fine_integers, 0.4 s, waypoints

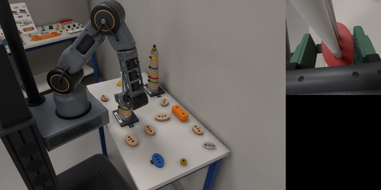R 295 -51 141, 19 87 -45, 98 -21 1, 62. Base. Camera -155 -781 723, 51 65 -56, 79 -62 0
29549,-5106,14129,-17240,-14084,-10756,6207,0,0,0

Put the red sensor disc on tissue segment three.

29497,-5125,12412,-17301,-14134,-10690,6058,-3,0,0
